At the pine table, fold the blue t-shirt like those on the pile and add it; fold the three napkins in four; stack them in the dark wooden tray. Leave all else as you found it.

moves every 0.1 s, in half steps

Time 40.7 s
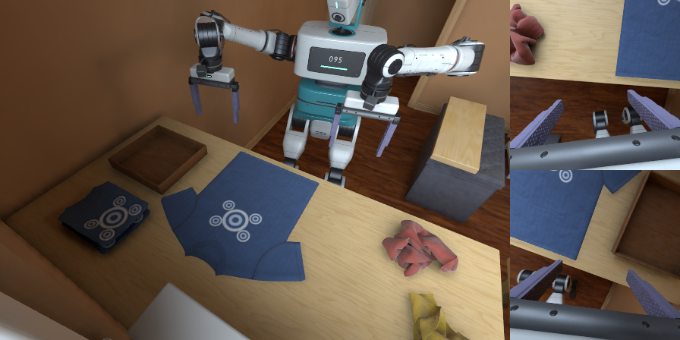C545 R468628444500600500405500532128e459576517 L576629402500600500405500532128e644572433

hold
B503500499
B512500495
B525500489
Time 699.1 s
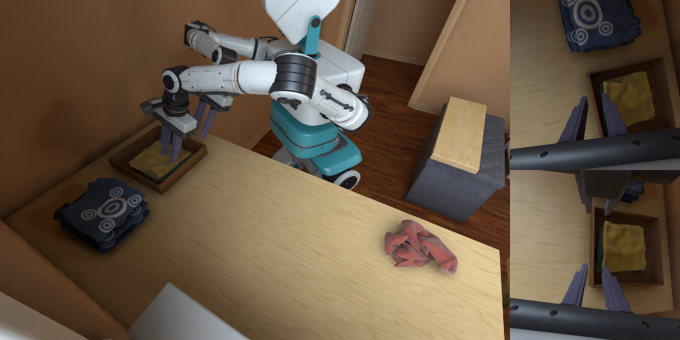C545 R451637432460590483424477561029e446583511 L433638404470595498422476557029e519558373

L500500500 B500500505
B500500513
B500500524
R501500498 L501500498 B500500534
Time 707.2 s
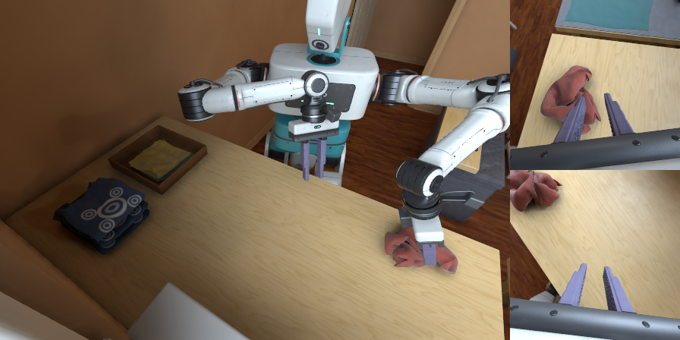C545 R544640384509594467403500475034e464587400 L607649327543590489478499402038e636573380

L482500495502474513500
L482500495502474513500
L482500495502474513503
L480504494502474510500
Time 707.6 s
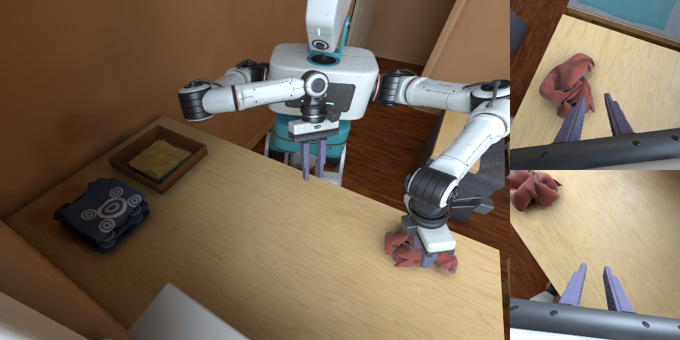C545 R544640384509594467403500475034e464587400 L603649326535594499499500400038e633575378

L480510496498472508500
L479516498498472508500
L481520497498472508500
L481526497498472508500
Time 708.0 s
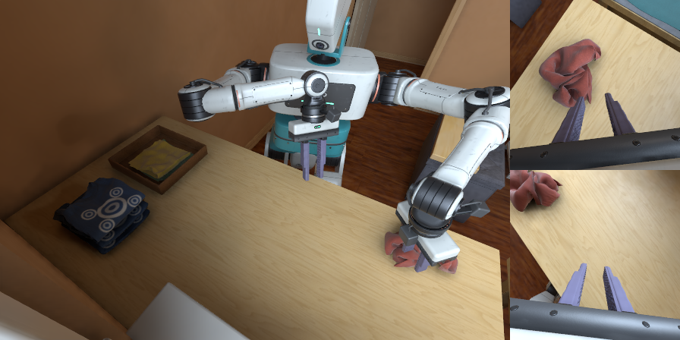C545 R544640384509594467403500475034e464587400 L599652325528596505521499402041e630578376

L483528498499472506500
L488528498499472506500
L492528498498472508500
L498532499496478507500e510510498
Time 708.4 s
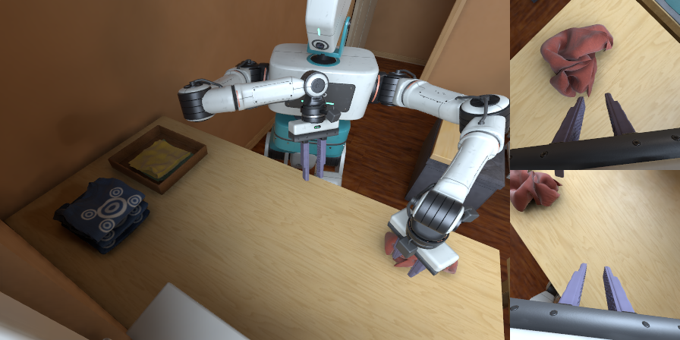C545 R544640384509594467403500475034e464587400 L596659325521597510541500409041e630582375

L500534500498486504500e506506501
L502530501499490502500e504510497
L502520501499494502500
L502510501
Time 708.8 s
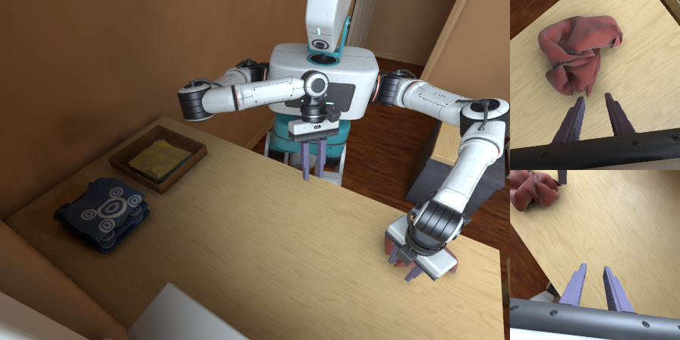C545 R544640384509594467403500475034e464586400 L596665325518598510549500413041e631584374

hold
hold
L500502500
L500506500
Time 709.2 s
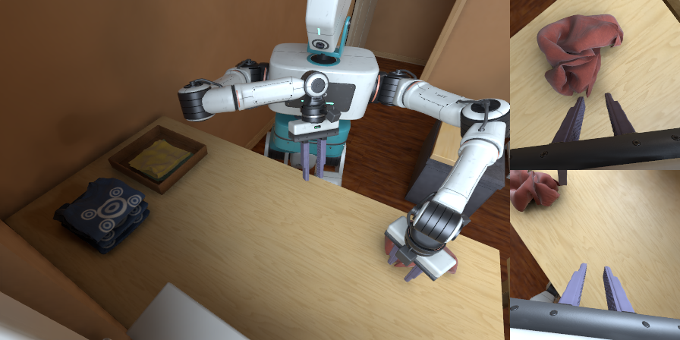C545 R544640384509594467403500475034e464586400 L596666325518598510549500413041e631584374

L500512500
L500516500
L501516498500498500500
L504512497500496500500
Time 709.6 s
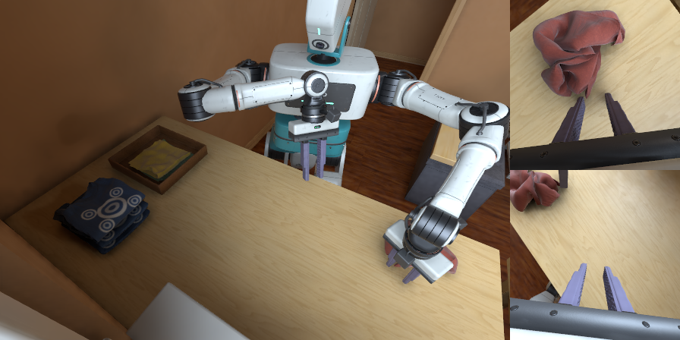C545 R544640384509594467403500475034e464586400 L596669325518598510550500413041e631586374

L509506496500496500500
L514502496500496500500
L516500495500494500500
L516500495500492500500
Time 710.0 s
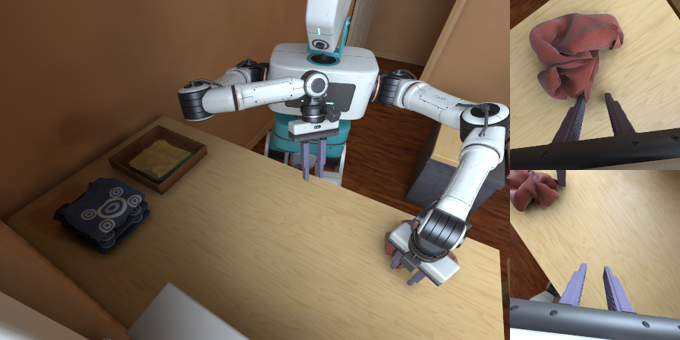C545 R544640384509594467403500475034e464586400 L599669324518598511554500416041e632586374

L513500493500494500500
L510500494500496500500
L506500497500496500500
L505500498
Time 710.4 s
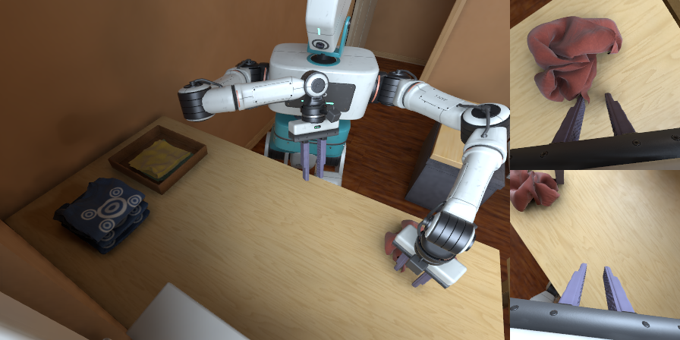C545 R544640384509594467403500475034e464586400 L601669323517598512557500418041e633587374

hold
hold
hold
L502502501498498504500
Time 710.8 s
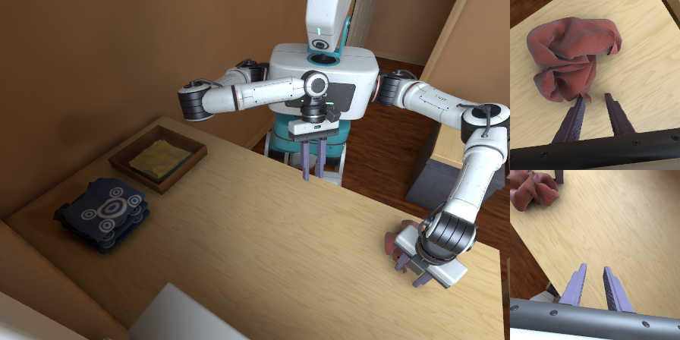C545 R544640384509594467403500475034e464586400 L601670323517598512557500418041e633587374

L505502503494496506500
L509500505
L506500506499500502489
L502500505
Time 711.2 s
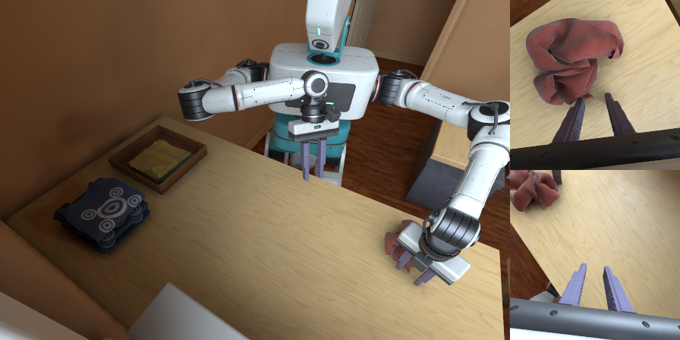C545 R544640384509594467403500475034e464586400 L603670324514599510558500418041e637586376

L498500508500500500479
L495500509
L494500508500500500469
L494500506
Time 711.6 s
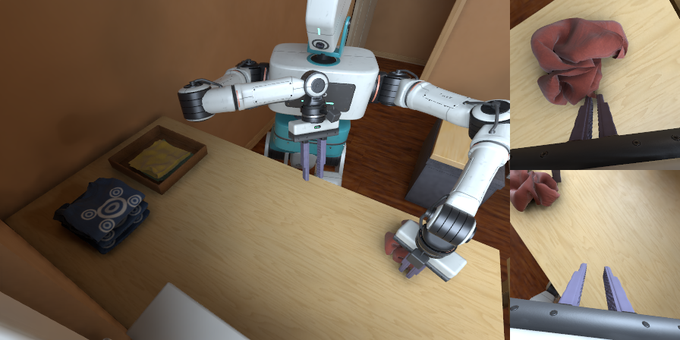C545 R544640384509594467403500475034e464586400 L602670326514599509558499418010e638586376

L496500507500500500495
L495500509500500500495
L496500507
L498500504
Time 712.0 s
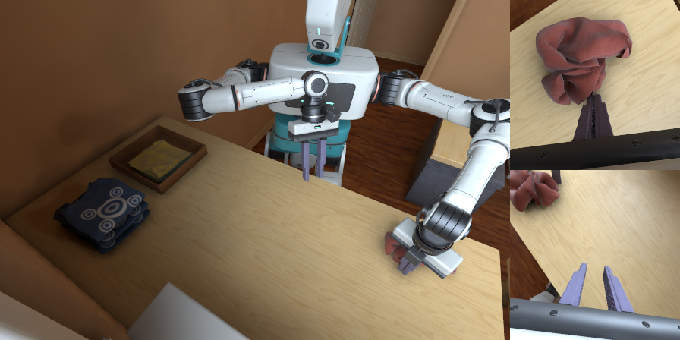C545 R544640384509594467403500475034e464586400 L601670327514599509558499418002e638585376

hold
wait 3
L498492499
L495482497499502502500
L488470496498504504500
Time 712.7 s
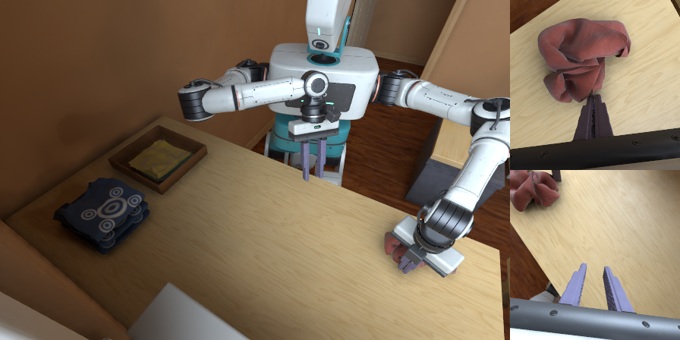C545 R544640384509594467403500475034e464586400 L600667327513599509557500418002e639584377

L483464493498506504500
L477462492497508505500
L475462491497508505500
L472464492498508504500
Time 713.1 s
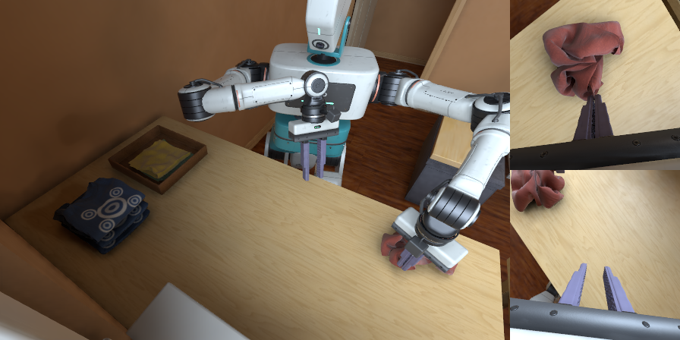C545 R544640384509594467403500475034e464586400 L595659325510599506552500415002e637581377

L468468492498508504500
L466472491498508504500
L464472490498508504500
L464472492498510504500
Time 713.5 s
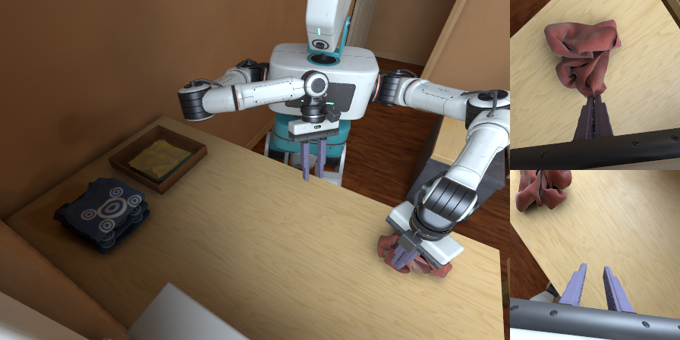C545 R544640384509594467403500475034e464586400 L587652323508600504547500412002e632579376

L464474492498510504500
L462476491498510504500
L461478493498510504500
L463478494499510502500
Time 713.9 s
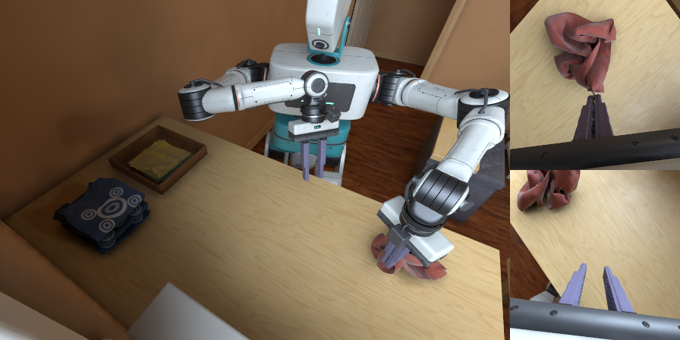C545 R544640384509594467403500475034e464586400 L579647321506600502540500408002e626578375

L463478494499510502500
L458480494499510502500
L460482494499510502500
L459484496499510502500
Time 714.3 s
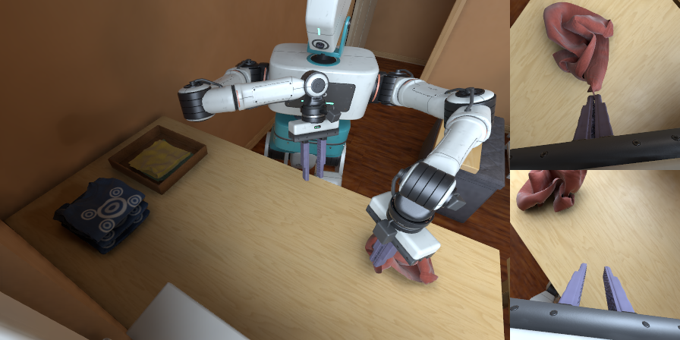C545 R544640384509594467403500475034e464586400 L570642320505600501532500405002e618577375

L459484496499510502500
L463486496499508502500
L470490497499506502500
L479494498499506502500
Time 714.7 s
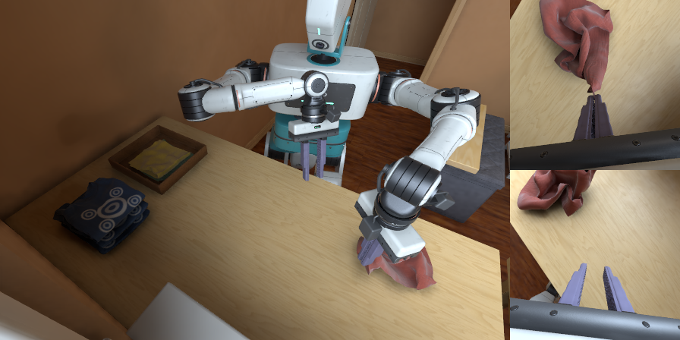C545 R544640384509594467403500475034e464586400 L563640319504600501527500404002e610578374

L485496499
L493498501500502500500
hold
hold
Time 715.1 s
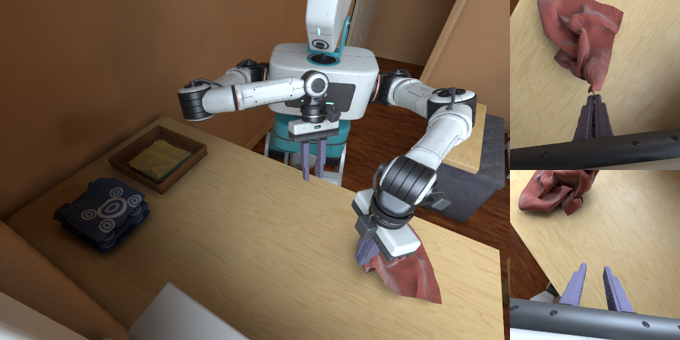C545 R544640384509594467403500475034e464586400 L561639319504600501525500403002e608578375

hold
hold
hold
hold
hold
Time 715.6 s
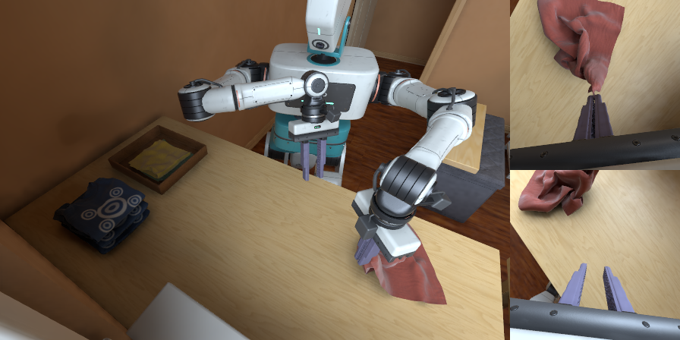C545 R544640384509594467403500475034e464586400 L561639319504600501525500403002e608578375

R498500499 L502492501500506500500
R494498499498498499500 L500482504500512500500
R489496499496496500500 L500466509500520500500
R485494499496496500500 L502454513501528498500e498472512
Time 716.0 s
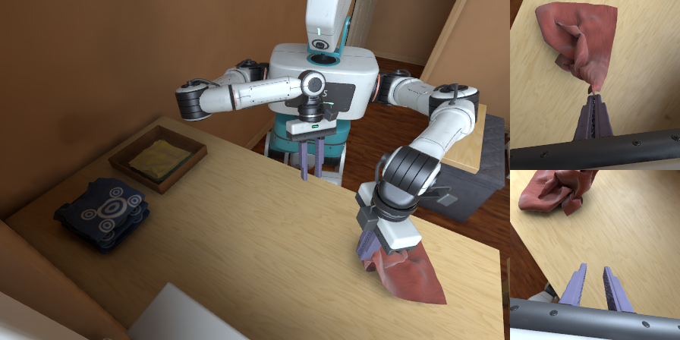C545 R542640384510593465404500473034e462587400 L561634320504600500513500401002e609576375

R483492498496496498500 L504450514501532498500
R483492498496494498500 L501450514501532498500
R483492498496494500500 L502450513500530500500
R483492498496496500500 L504450514500530500500
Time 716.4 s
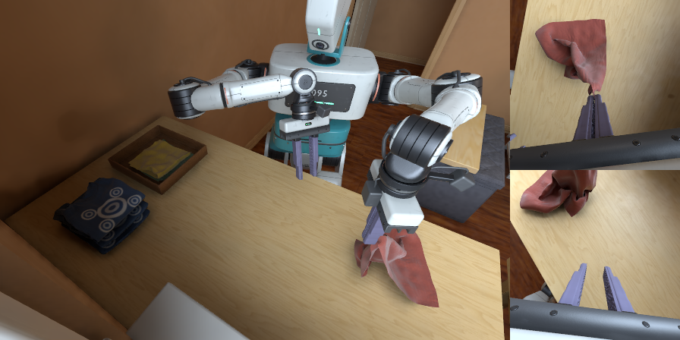C545 R538638383512592463405500469034e457587403 L562622323504600499489500401002e609570378

R485490499496496498500 L503452515499532497500
R485492499496494498500 L501454514499532497500
R485492499 L501458514499530497500
R485492499496496500500 L502460513497530496500
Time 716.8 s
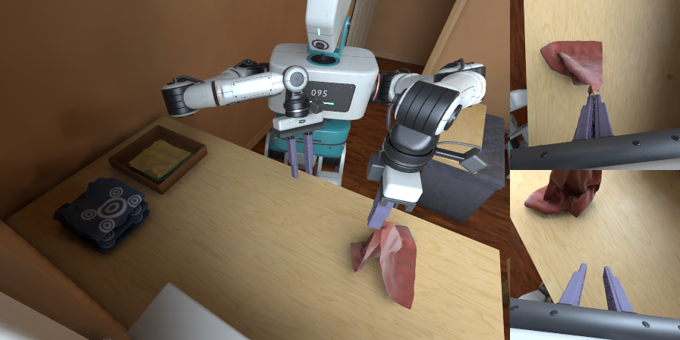C545 R535636383514591461406500466034e452588406 L562613326506600497468499405002e609565380

R487492500 L501462514497532494500
R487492500496498498500 L501462514497530494500
R487492500496496498500 L502464513496530495500
R486492501496496498500 L502464513496530495500
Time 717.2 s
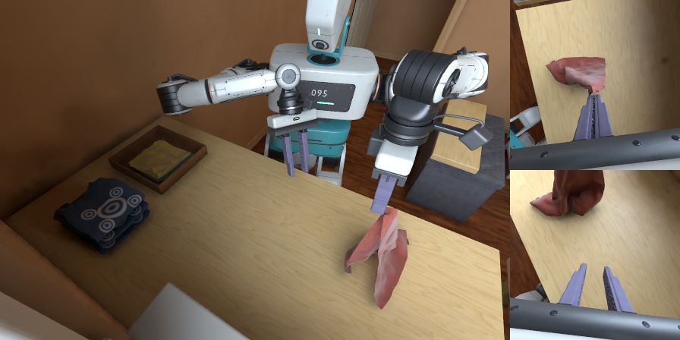C545 R532634383517589459407500463034e448588409 L563604329509599492444498417002e609561383

R486492501496496498500 L503462515496530495500
R486492501496496498500 L501462514496530495500
R487492500496498500500 L502464513497530494500
R487492500496498500500 L502464513498532495500
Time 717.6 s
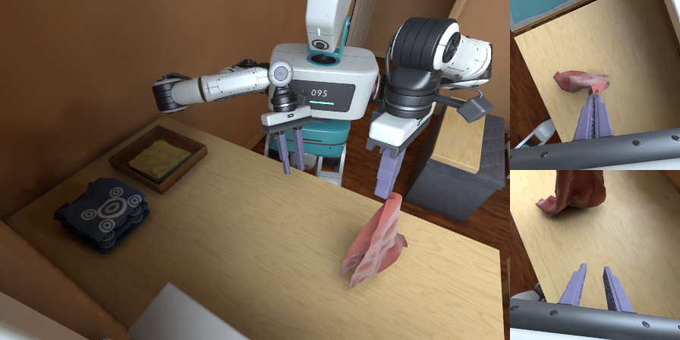C545 R529632383518588456408500461034e443589413 L563596332511599487426499433002e610557385

R486490501496496498500 L501462512497532496500e503474520
R487490502496496498500 L501462512496530495500e504470527
R487492500496498498500 L500462513496530495500e504476522
R487492500496498498500 L501464512495530497500
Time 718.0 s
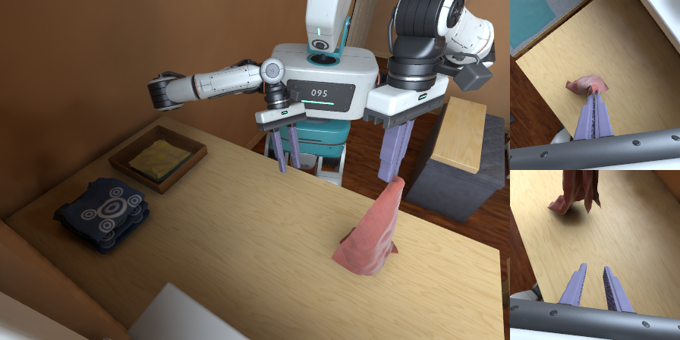C545 R526630383521586454409500459034e439590417 L563587335510598481412500452002e611551390

R487492500496496498500 L500464509494530499500
R486490501495496497500 L500462509494530499500
R486492501495496497500 L500462509496530500500
R487492500494496499500 L500462509496532500500
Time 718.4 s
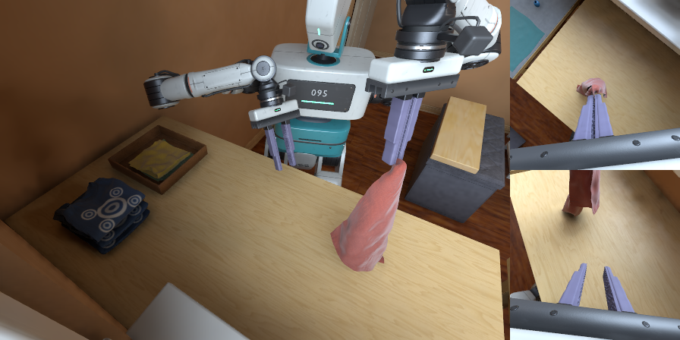C545 R522628383524584451410500456034e434591422 L563579337505597475403499475002e614548392

R487492500494496499500 L501464507494530499500
R485492499496498498500 L500462509494530499500
R485492499496498498500 L499462511494530499500
R487490500495496497500 L500462509496530500500
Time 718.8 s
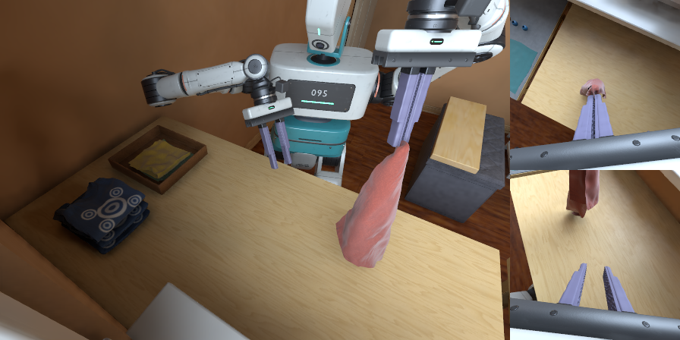C545 R519627383527582449411500453034e431593427 L563570339500595470400499498002e616546395

R487490500495496497500 L501462507496532500500
R487492500495496497500 L498464508494530499500
R488494501 L499470506494526499500
R489494499498498499500 L498474504496522500500
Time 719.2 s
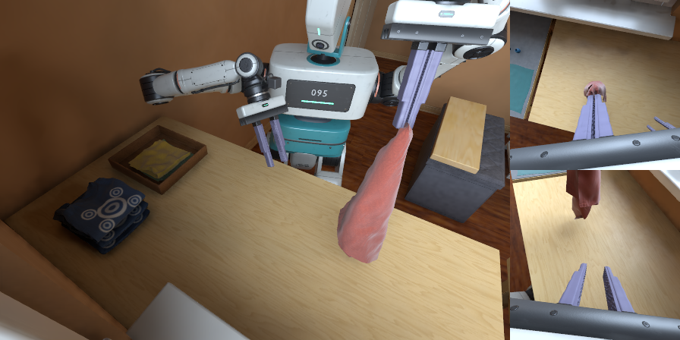C545 R517625383529580447413500451034e427594432 L562563341493594467402500520002e617544397

R492496498498498499500 L499480502497514501500
R496498500 L498486504498510499500
R497498501498500499500
hold
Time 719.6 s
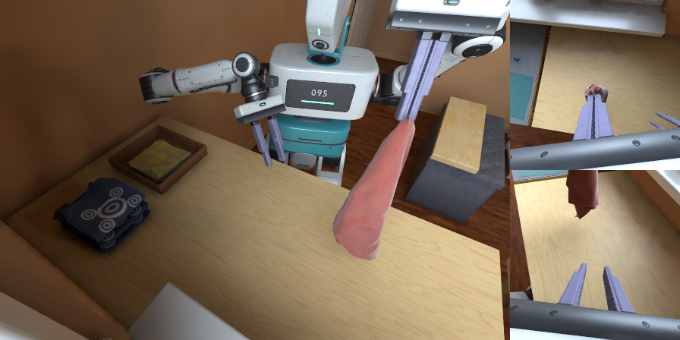C545 R515624383530579446413500451034e426595435 L562560341491594467404500526002e616544397

hold
hold
hold
hold
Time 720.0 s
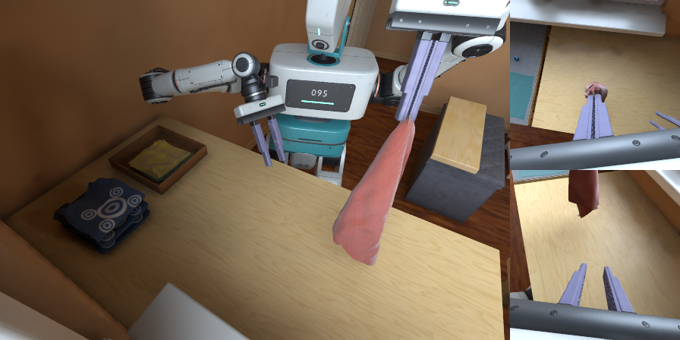C545 R516624382530579446413500451034e426595435 L562560341491594467403500526002e616544397

hold
hold
hold
hold
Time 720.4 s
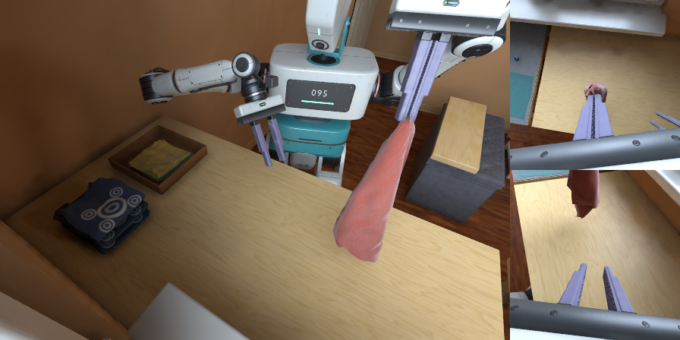C545 R516624382530579446413500451034e426595435 L562560341491594467403500526002e616544397

hold
hold
hold
hold
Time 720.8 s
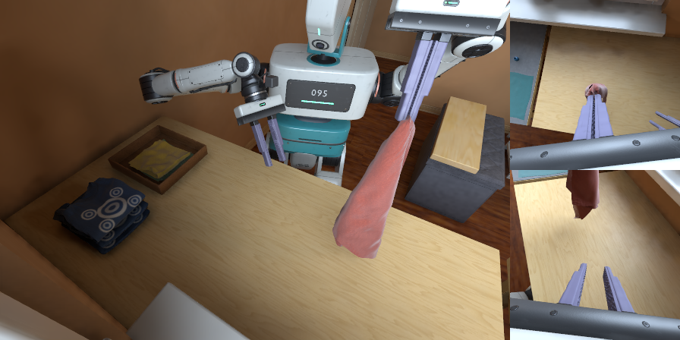C545 R516624382530579446413500451034e426595435 L562560341491594467403500526002e616544397

hold
hold
hold
hold
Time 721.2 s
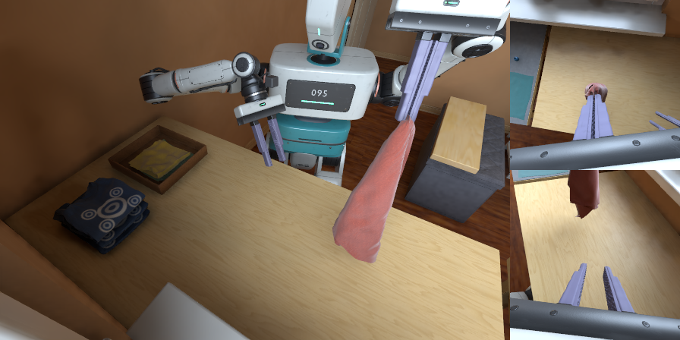C545 R516624382530579446413500451034e426595435 L562560341491594467403500526002e616544397

hold
hold
hold
R502500501 L503504504
R502500501502502501500 L506512510502502501500
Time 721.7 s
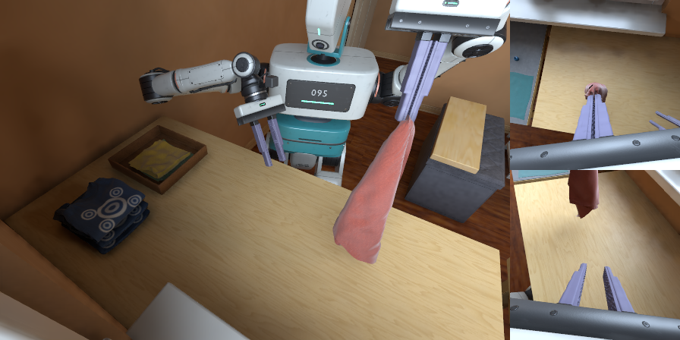C545 R516624383530579446413500451034e426595435 L562561342492594467403500526002e617544397

R504502502504504502500 L510520515503502499500
R504502502504506502500 L515528519503502499500
R503502504504508502500 L515532524504502500500e540500506
R503502504504508502500 L515532524505500498500e535496514
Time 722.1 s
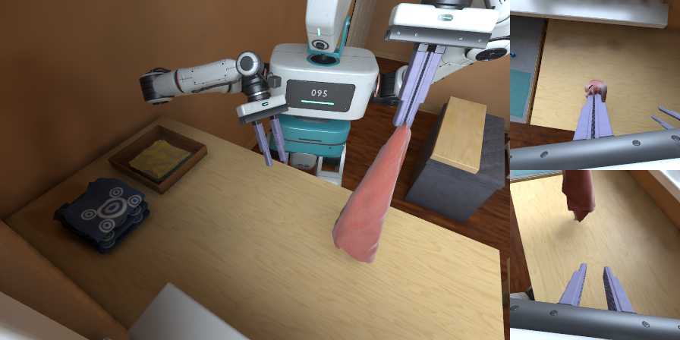C545 R516625383527580447411500455034e428593431 L565567346491595469404500528002e625545397

R505502503504506502500 L514530521505500498500e532500508
R505502503504506502500 L515532519505502498500
R505504503504508502500 L516534520
R505504503505510503500 L516532520503502499500
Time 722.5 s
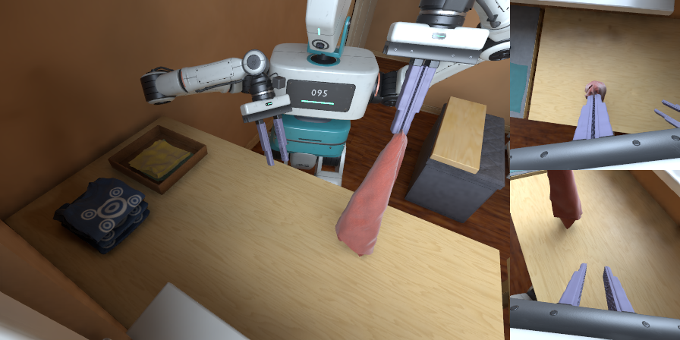C545 R517625384523582448409500460034e430591427 L569574350492596472404500528002e633546398

R505502503505510503500 L516532520504502500500
R506504501506510501500 L517532518
R506504501506510501500 L516532517504502497500
R508504502504510502500 L517532516504502497500
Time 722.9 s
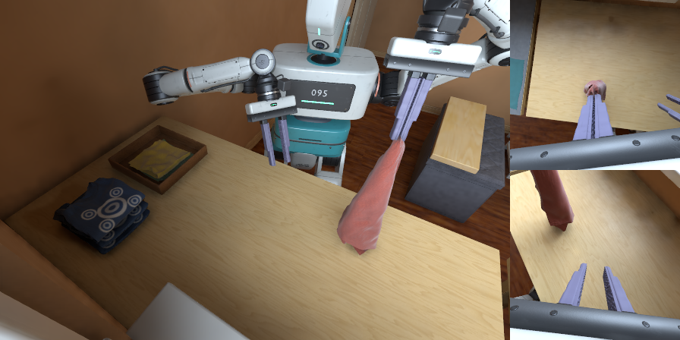C545 R518626384518585450406500466034e434589422 L572580354492596474404500529002e640549398

R505504503504510502500 L516530513504500500500
R505504503504508500500 L512524511504500500500
R504502502 L509516509
R502502501502502501500 L506510506
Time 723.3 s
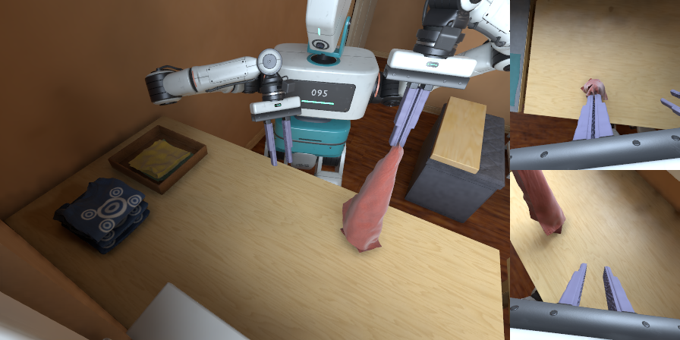C545 R520627385514586451404500472034e437587419 L575587357493597477404500530002e644552398

hold
hold
hold
hold
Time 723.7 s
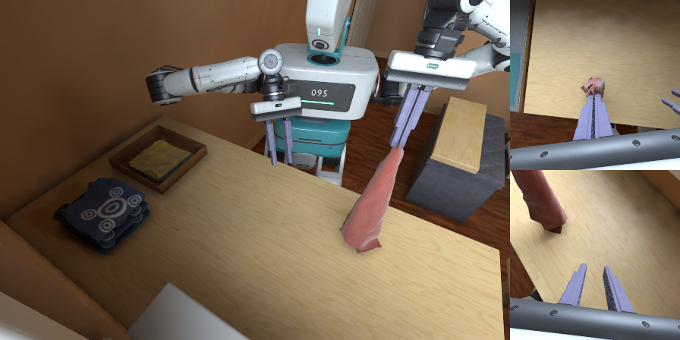C545 R520627385514587452404500473034e438587419 L575587357493597477405500530002e645552398

hold
hold
hold
hold
